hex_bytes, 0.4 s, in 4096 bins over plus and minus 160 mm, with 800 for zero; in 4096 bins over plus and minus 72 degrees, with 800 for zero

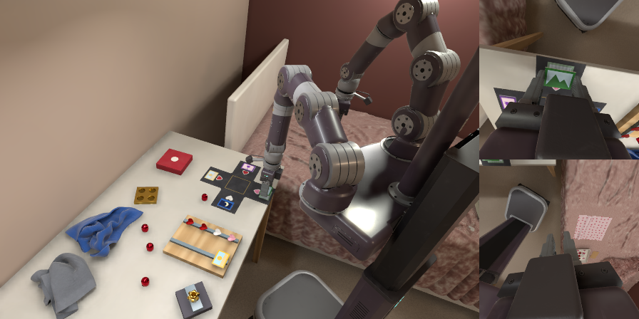R 437 640 1037, 0 100 0, 19 0 98, 20. L 188 880 894, 0 100 0, -38 0 -93, 55. Base. Camera 1676, 6 63 77, 100 -9 0

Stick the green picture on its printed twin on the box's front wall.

800800800800800800CAA7FB82391080380180C716800800800
